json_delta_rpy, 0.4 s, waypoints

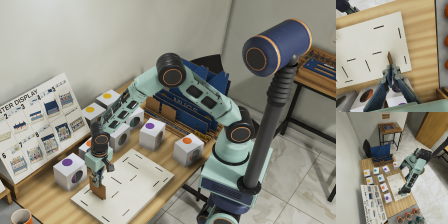R 487 260 86, 7 0 -100, 22 97 1, 3. Base. Camera -108 1189 1388, 26 -72 -64, -91 -40 9

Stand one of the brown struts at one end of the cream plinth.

{"arm": {"position": {"x": -0.4, "y": -0.4, "z": -11.4}, "grip": 0.00}}
